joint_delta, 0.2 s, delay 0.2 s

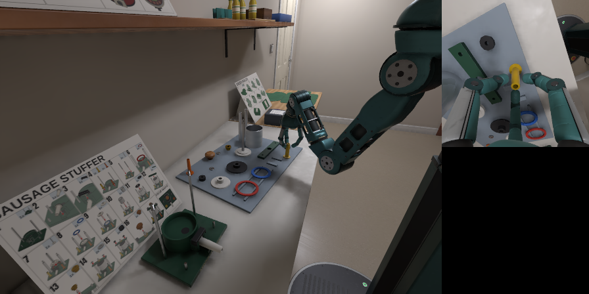R joints 36 17 120 -17 -100 -162, 385 -260 934, 0 0 -100, -47 88 0, 29, tips 0 -22 152, 20 12 152, -19 11 153. Torso joints 677. Base. Camera 238 673 1414, 42 -77 -47, -89 -46 -5

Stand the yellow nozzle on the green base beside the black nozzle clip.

R500494496500511504498t500500501i499499500m501500500 B500500500
